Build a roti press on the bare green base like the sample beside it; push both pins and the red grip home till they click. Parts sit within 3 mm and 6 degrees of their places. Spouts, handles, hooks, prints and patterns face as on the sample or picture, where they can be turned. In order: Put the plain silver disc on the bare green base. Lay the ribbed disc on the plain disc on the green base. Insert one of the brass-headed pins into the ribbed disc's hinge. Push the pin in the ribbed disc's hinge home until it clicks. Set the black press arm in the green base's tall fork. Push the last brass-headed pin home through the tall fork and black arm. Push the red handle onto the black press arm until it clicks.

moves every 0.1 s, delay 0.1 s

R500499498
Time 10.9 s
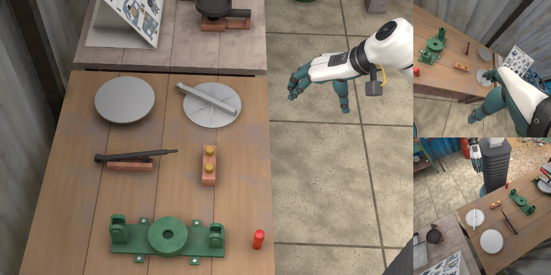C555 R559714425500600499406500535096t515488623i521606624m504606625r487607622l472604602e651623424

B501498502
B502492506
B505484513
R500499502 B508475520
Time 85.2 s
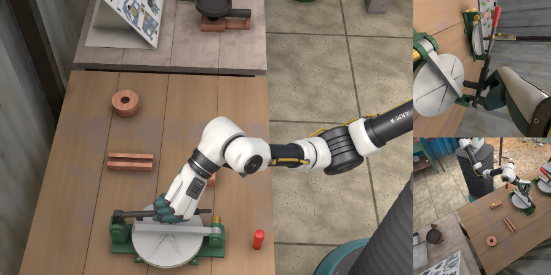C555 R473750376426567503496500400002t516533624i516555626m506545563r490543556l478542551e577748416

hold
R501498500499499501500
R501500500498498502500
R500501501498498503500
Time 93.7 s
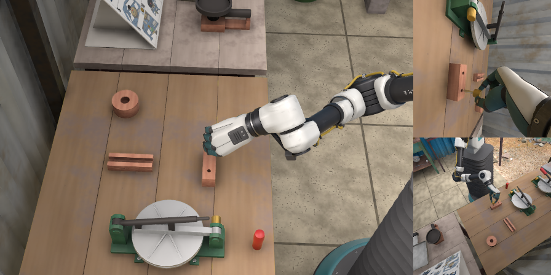C555 R502762431453573550426498433008t516529624i516560625m507545563r490542557l478541552e605753462

R473491487477504496500r500502499l500501499
R471496486474505497500
R471499486474505497500
R471499487474505497500
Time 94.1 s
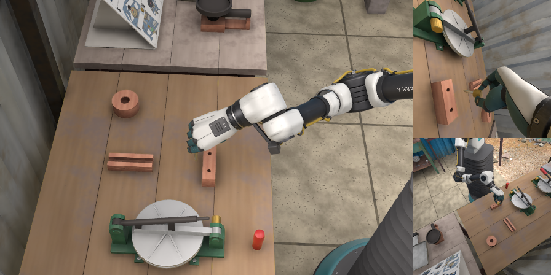C555 R492760426459587529421483441009t516529624i516560625m507545562r490543555l478542551e597749462

R470499486473505497500
R471499486474505497500
R471499486474505497500
R471500486474505497500
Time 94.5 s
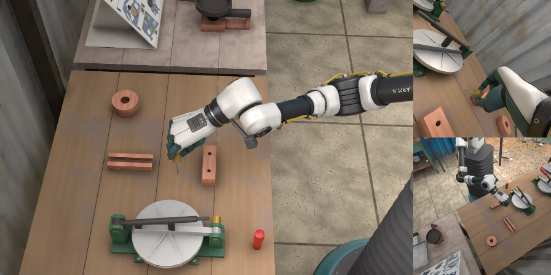C555 R480761420465594500417468455009t515529624i516560625m507545562r490543555l478542550e590747457

R471500487474505497500
R472501487474505497500
R472500487474505497500
R472501486474505497500
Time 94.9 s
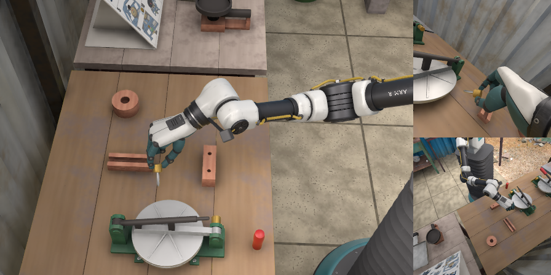C555 R469761413468590470413460473009t515529624i516560625m507545562r490543555l478542550e583746450

R472501486474505497500
R472502485474505497500
R472502484474505497500
R477504480478504498500
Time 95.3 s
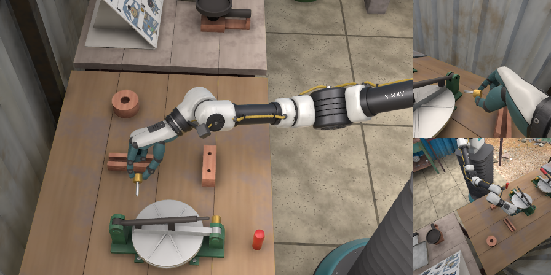C555 R457762407469576443410458493009t515529624i516560625m507545562r490543555l478542550e575742442

R484505476485503498500
R493505477492502499500
R498503483
R501501491
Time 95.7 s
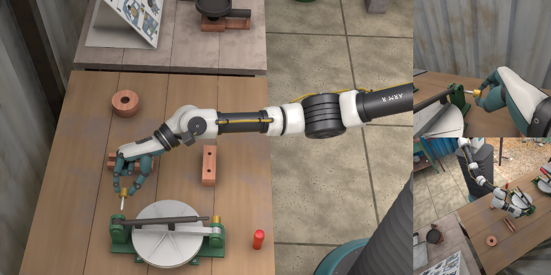C555 R451765398469565430408460504009t515529624i516560625m507545562r490543555l478542550e568737432

R502498496
hold
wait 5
R503497499
hold
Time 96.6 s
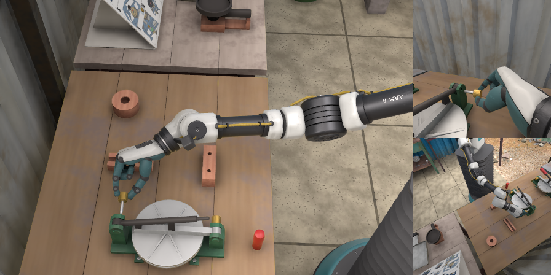C555 R451765397468565431408460504009t515529624i516560625m507545562r490543555l478542550e568737431

hold
hold
R501496498500501501500
R500496496500502501500
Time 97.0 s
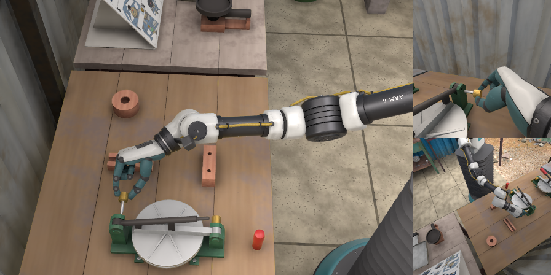C555 R451765397468565431408460504009t515529624i516560625m507545562r490543555l478542550e569738431

R500496494499502501500
R501497492
R501497492t503518494
R502497493
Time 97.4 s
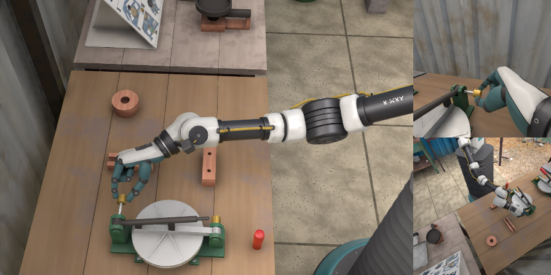C555 R450765395466564431409459506009t515529624i516560625m507545562r490543555l478542550e569738429

R502497496
hold
hold
hold
Rt503522493i503478491m500500501r500500501l500500501
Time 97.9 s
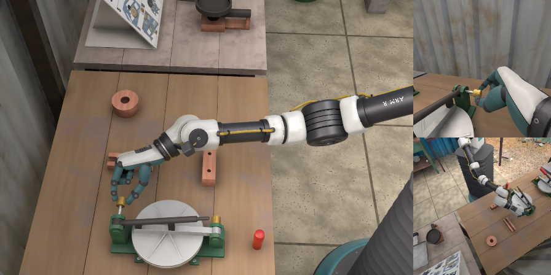C555 R450765393466564431409459506008t516530624i516560626m507545562r490543555l478542550e569738428

R502497499t505535485i507466482r500499501
R502497497t506541479i509460476
R502497496501500500500t506543478i509459475l501500500
R502497495t506543477r500501499
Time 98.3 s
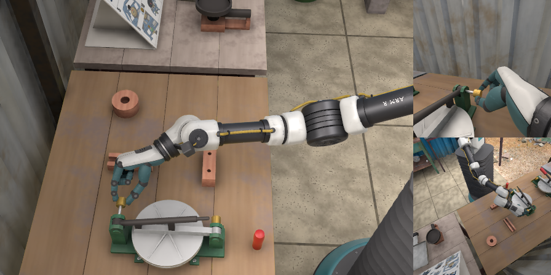C555 R450765393466564431409459506007t516530624i516560625m507545563r490543556l478542551e569738428

R501497494t506542478i510458474
R501498493m500500499
R502498493
R502498492
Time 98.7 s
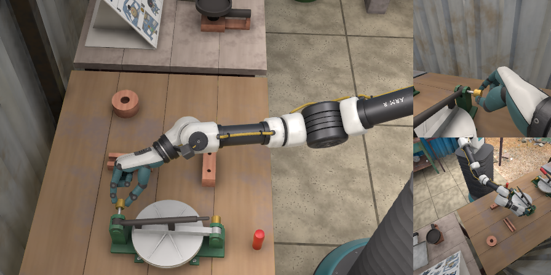C555 R450765392466564431409459506007t515531624i515560625m507545563r490543556l478542551e568738427

R502498490
R502498489
R502498491
R502498490
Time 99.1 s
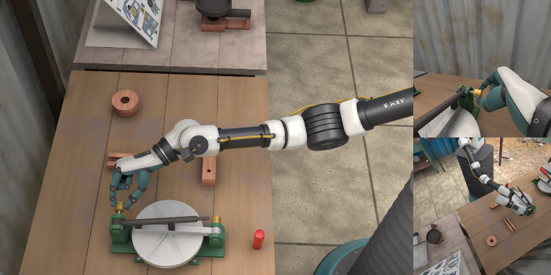C555 R450765390466565432409459506006t514532624i515561625m507545562r490543556l478542551e568738425

R502499489
R502499487
R502499486
R502499484
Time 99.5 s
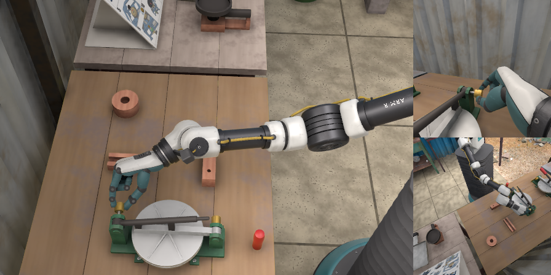C555 R450765389466565432409459507006t512532623i515561625m507545562r490543556l478542551e568738424

R502499483
R502499481t509541478
R502499481
R502499480
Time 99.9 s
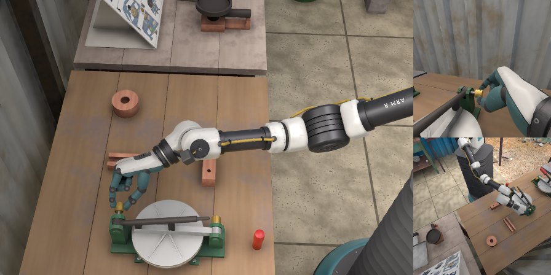C555 R450764389465565432409459507006t511532623i515561625m507545562r490543556l478542551e568739423

R502500479
R502500479
R502500479
hold
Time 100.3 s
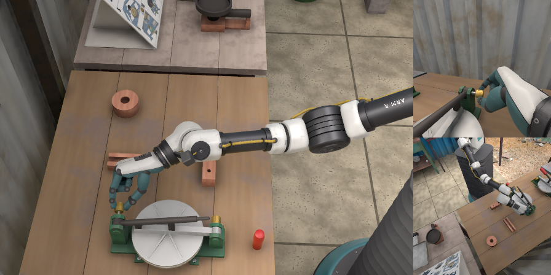C555 R450764388465565433409459507006t508532623i515560625m507545562r490543556l478542551e569739423

hold
hold
hold
R501500481
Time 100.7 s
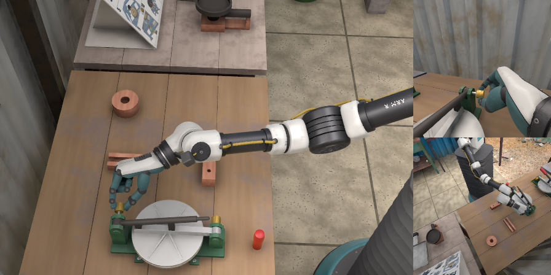C555 R450764388465565433409459507006t507532623i516560625m507545562r490543556l478542551e569739423

R501500482
R501500483
R501500484
R501501484
R502501484
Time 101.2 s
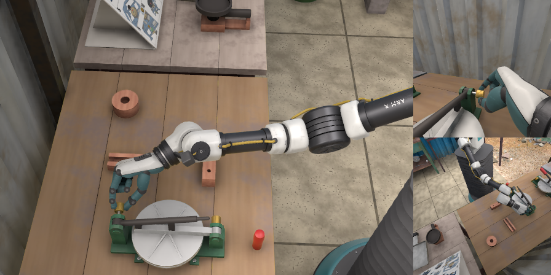C555 R450764388465565432409459507006t507532623i516560625m507545562r490543556l478542551e569739423

R503500484
R503499483499498500500
R502498483
R501497483
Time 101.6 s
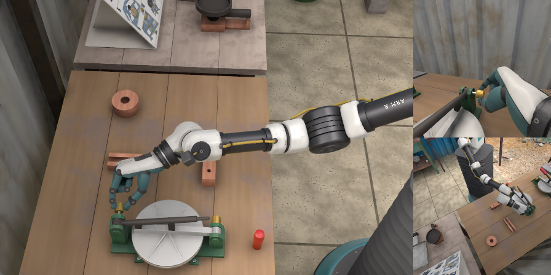C555 R450764388465565432409459507006t507532623i516560625m507545562r490543556l478542551e569739423

R499498483
R498499483
R498501484
R499503484
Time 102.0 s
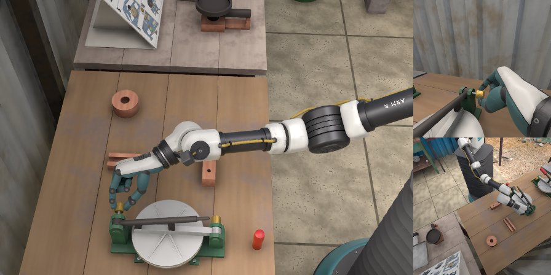C555 R450764388465565432409459507006t507531623i516559625m507545562r490543556l478542551e568738423

R500504484
R502504484
R503504483
R505503483
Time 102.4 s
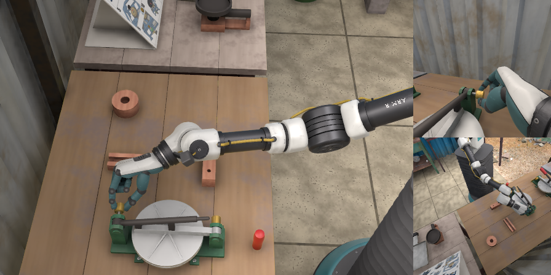C555 R450764388465565432409458507007t507530623i516558624m507545562r490543556l478542551e568738422

R505501488
R505500490
R504499491
R503498491
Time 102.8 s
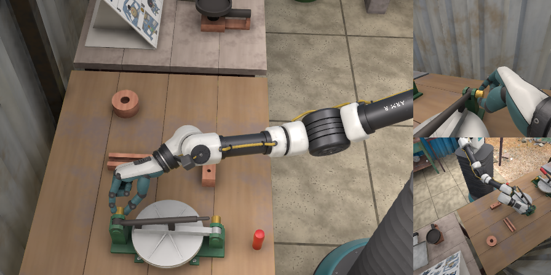C555 R450764385465564432409458507006t508531623i516559625m507545562r490543556l478542551e569739422

R502499490
hold
R501500490
R501501490
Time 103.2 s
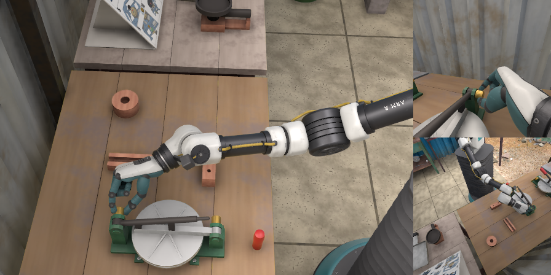C555 R450764385465565432409459507006t508531623i516559625m507545562r490543556l478542551e569739422

hold
hold
R502499496500500500500
R502498501t509533487i507468484
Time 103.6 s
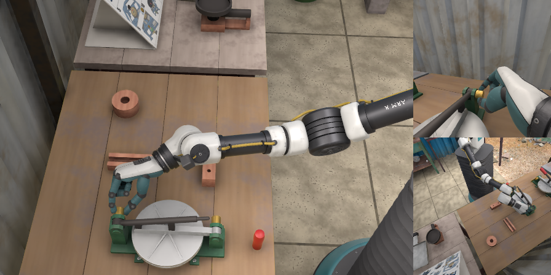C555 R450764385465564432409458507007t508530623i516559625m507545562r490543556l478542551e568738422

R502498501t503512497i502488496
R502499500t500499500i500501500
Rt500498499i500504500
R503499500t500496499i500505500
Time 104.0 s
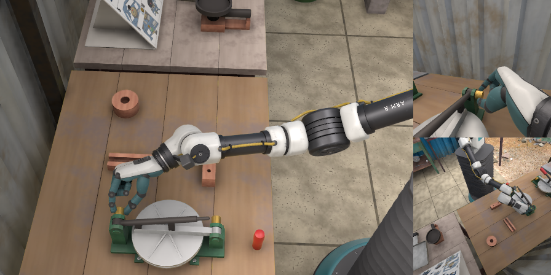C555 R450764385465564432409458507009t508528624i516559625m507545562r490543556l478542551e568739422

R505494504t504494500i500510500m500499505r500498503l501498502
R507487510t505494501i499511500m500499504r500499503l501497503
R512478519500499500500t505493501i499510500m500499508r500498506l500498506
R518470523500498499500t503496501m499499507r500499503
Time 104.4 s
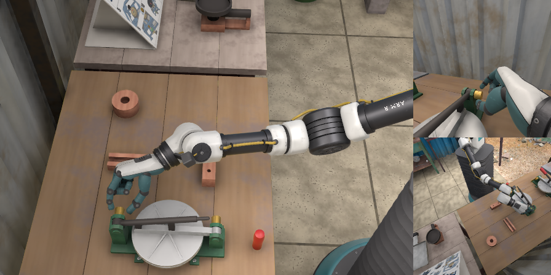C555 R451763387466565432409459507019t511522623i516569625m507544566r490542558l479540553e570740424

R527463517501495497500m499500506
R535458506502492494500t501499500m500500504r500500502l501500502
R545460496503489492500t501500500
R552467490503488491500m500500501l500500502
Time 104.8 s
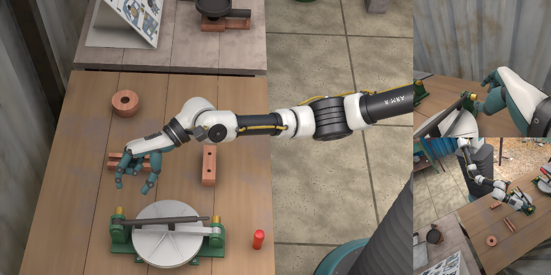C555 R459751394471566431408462501026t514518624i515575625m506543573r490541562l478539557e574743436

R558480487503487490500r500500502
R562489485503487490500l500500501
R564496485503487490500r500500502
R564498485503488490500
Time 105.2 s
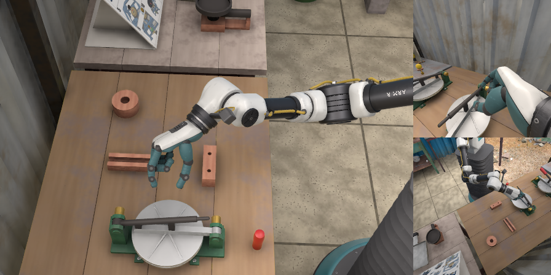C555 R478742390488571431405472488026t515518624i515575625m506543574r490541564l478539559e581744449

R564500485503487490500r500499501
R564502485503487490500
R561512486503487490500
R556523486503487490500
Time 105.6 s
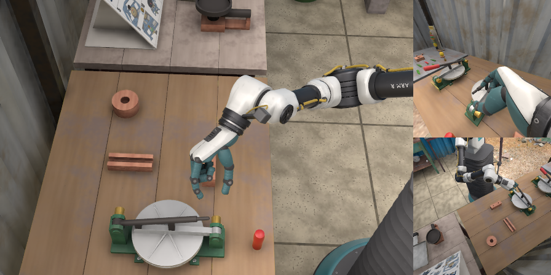C555 R505742385510575434406486470026t515518624i515575625m506543574r490540566l479539560e588743461

R546533487503489491500
R535536488502491493500
R523534489501494496500
R514528490
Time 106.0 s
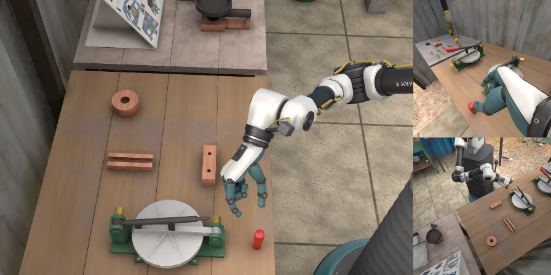C555 R524753380527575439410498457026t515518624i515575625m506543574r490540566l479539560e595745465

R507519493
R504511495
hold
R501501499
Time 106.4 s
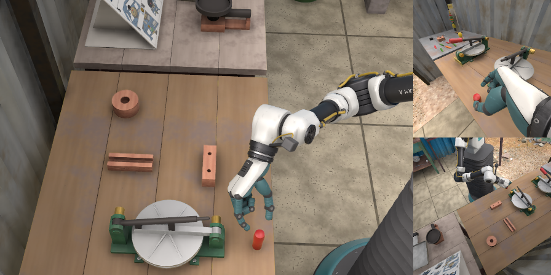C555 R528762377530574440411499454026t515518624i515575625m506543574r490540566l479539560e599751460

hold
hold
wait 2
R500498499
hold
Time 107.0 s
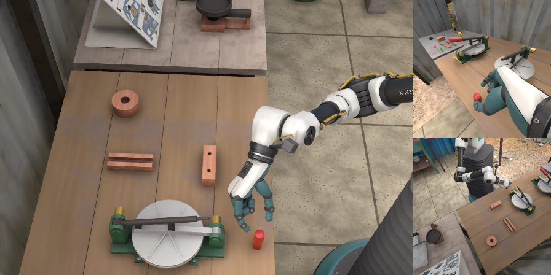C555 R528763377530575440411499454026t515518624i515575625m506543574r490540566l479539560e600752460

R499499498
hold
hold
hold
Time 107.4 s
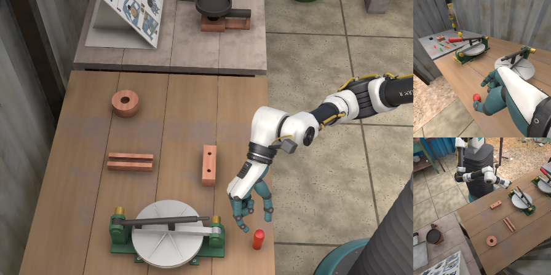C555 R527763377530574440411499454026t515518624i515575625m506543574r490540566l479539560e599752459

R503504498500500499500
R504509496
R505516494
R505518493t500505500i500496500
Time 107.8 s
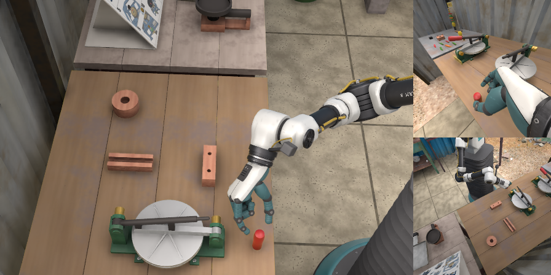C555 R528765376531574440411500454026t515518624i515575625m506543574r490540566l479539560e600753458

R504518493
R504514494500499500500
R502508496t500504500i500497500
Ri500497500
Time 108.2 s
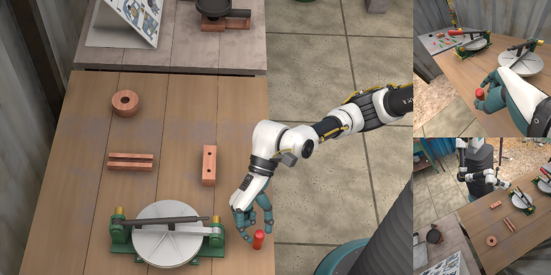C555 R529772374531574440411500454020t515523624i515572625m506543574r490540566l479539560e604758453

Rt500503500i500497500
Rt500504500i500497500
Rt500504500i500497500
Rt500504500i500496500
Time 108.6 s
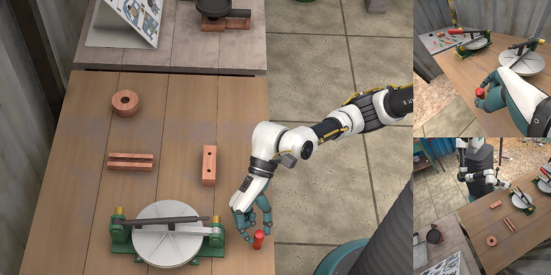C555 R529773374531574441411500454014t515527624i515568625m506543574r490540566l479539560e604758452

Rt500504500
Rt500499500i500501500
Rt501506498i501494498m500500499r500500499l500500499
Rt501513496i502487496m500500497r500500497l501500497
Rt502518494i502483495
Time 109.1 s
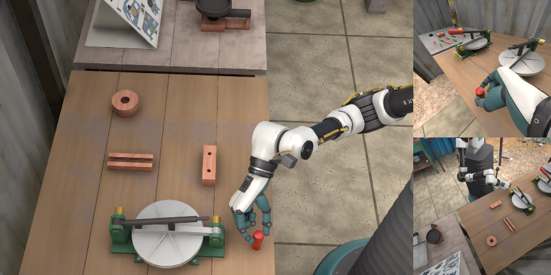C555 R529773374531574441411500454012t515529624i515568625m506543574r490540566l479539560e604758452

R501494499m500500497r500500497l501501497
R501487499m500500497r500500497l501500497
R501478499501500502500t501516495m500500497l500500498
R500470499501500506500m500500497r500500497l500500498
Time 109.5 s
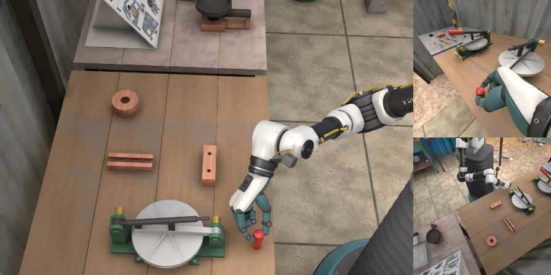C555 R529772374531574441411500454009t515531624i515566625m506543571r490540562l479540556e603758453

R500468499502499512500m500500497r500500497l500500498
R500473498503497518500
R501480498505496523500m500500497r499501498l500501498
R501484498505496525500
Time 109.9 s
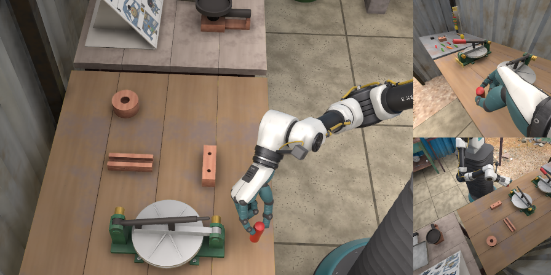C555 R528761374521579443413489452009t515531624i515566625m506544566r491540558l479539553e602756455

R501485498505496526500
R500485498505496526500m500501498r500501499l500501499
R500486498505496526500
R500486498505496526500
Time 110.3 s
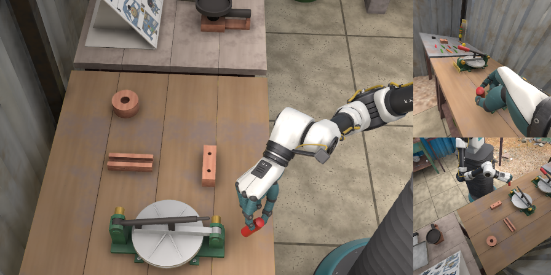C555 R527756374496586449423465446009t515531624i515566625m506544564r490541557l478541552e606758454

R501487498505495525500r500502499
R501487498505495525500
R501487498504496525500
R500488498504496526500
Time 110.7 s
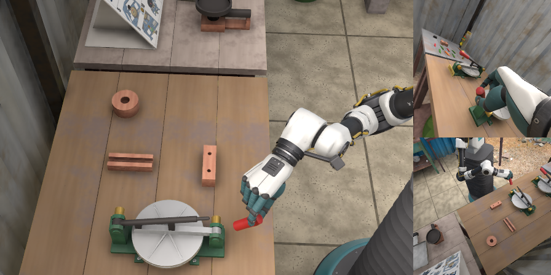C555 R526751374474584453439448440009t515531624i515566625m506545563r490542556l478541551e611761453

R499488498505496526500
R498490498505496526500
R493494499504496522500
R486501500503497516500
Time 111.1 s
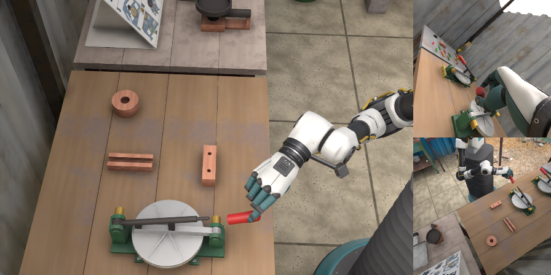C555 R525746373446572457466434433009t515531624i515566625m506545563r490543556l478541551e616762452

R482505500502498509500
R486505499
R492503499500500502500
hold
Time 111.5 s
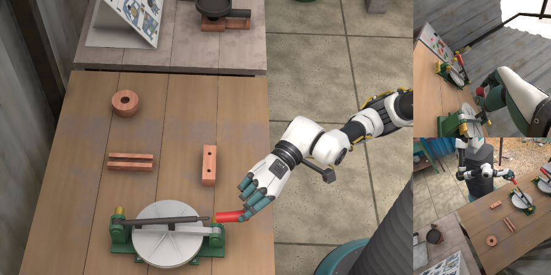C555 R518747374437564457478432430009t515531624i515566625m506545563r490543556l478541551e614762452

hold
hold
R500500500
R499502501500500501500
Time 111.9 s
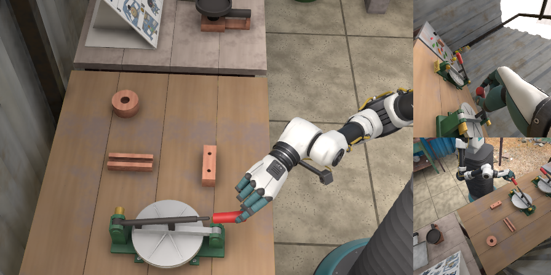C555 R518748374436564457479431430009t515531624i515566625m506545563r490543556l478541551e614762452

R497503501500500502500
R495503501500500502500
R494502500
R494500500
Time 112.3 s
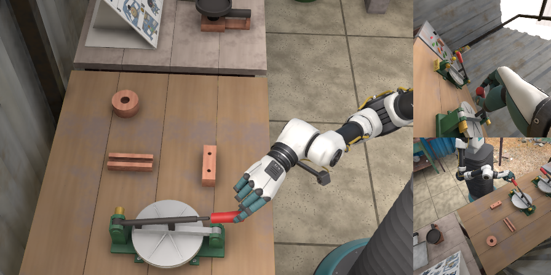C555 R517749374435563457480431430009t515531624i515566625m506545563r490543556l478541551e614762453

R495500499
R496499499
R498499499
hold
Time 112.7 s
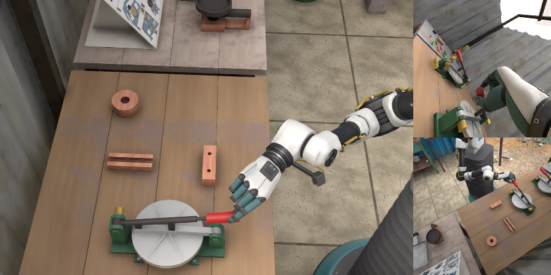C555 R514750375435562457480431430009t515531624i515566625m506545563r490543556l478541551e613761452

hold
hold
Rt503526490i505473490m500500501r500500501
R499499499t505539480i508461480
R498499499t505540479i503461478
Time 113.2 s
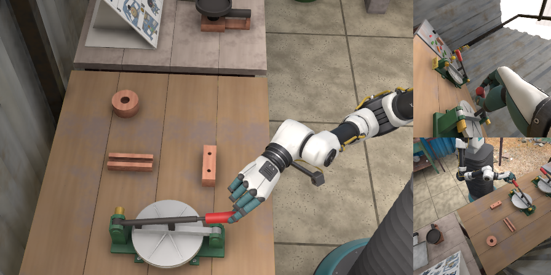C555 R514750375435562457480431430009t515531624i519565625m506545563r490543556l478541551e613761452

R497499500t510540479r499500499
R496500500t514539479i504463479m500501499
R494501500t514540479
R492501500
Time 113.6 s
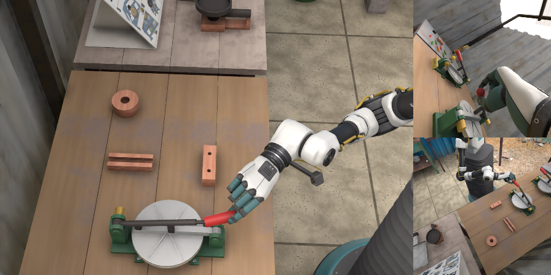C555 R513750375435562457480431430007t510532623i518564625m506545563r490543556l478541551e612761452

R492501499
R494500499
R495500499
R496500500
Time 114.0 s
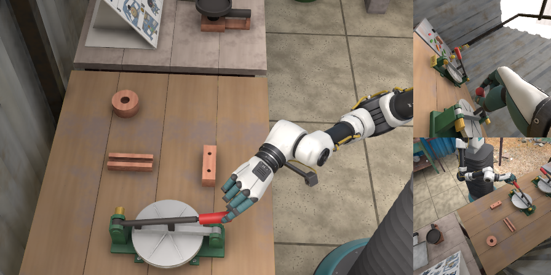C555 R510751375435562457480431430009t516531624i516564624m506545563r489543556l478541551e610761452

R495500500
R495501500
R494501500
R493502500
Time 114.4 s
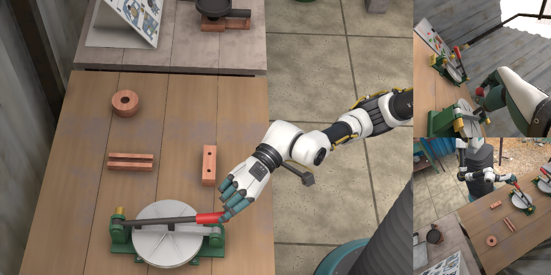C555 R508751375435562457480431431009t516531624i515564624m506545563r489543556l478541551e609761451

R491503500
R489503500
R488504500
R487505500t502541478
